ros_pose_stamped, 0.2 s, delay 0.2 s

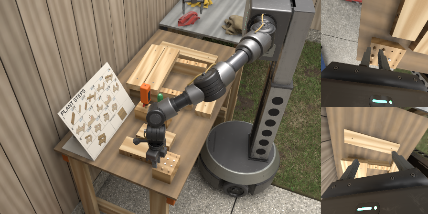R 427 -288 314, 0 0 -100, -98 -22 0, 95. L 452 699 107, 0 0 -100, -22 -98 0, 22. Base. Camera 261 1587 1338, 14 -70 -70, -98 -19 0
right_pose: {position: {x: 0.4274, y: -0.2883, z: 0.3140}, orientation: {x: 0.781, y: -0.625, z: 0.001, w: 0.003}}
right_gripper: {position: 0.0946}
left_pose: {position: {x: 0.4515, y: 0.6994, z: 0.1067}, orientation: {x: 0.994, y: -0.111, z: 0.001, w: 0.001}}
left_gripper: {position: 0.0216}
base: {forward: 0.0000, left: 0.0000, turn_left: 0.000}

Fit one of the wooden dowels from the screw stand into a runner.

right_pose: {position: {x: 0.4276, y: -0.2884, z: 0.3139}, orientation: {x: 0.781, y: -0.625, z: 0.001, w: 0.003}}
left_pose: {position: {x: 0.4512, y: 0.6978, z: 0.0861}, orientation: {x: 0.994, y: -0.112, z: 0.001, w: 0.001}}
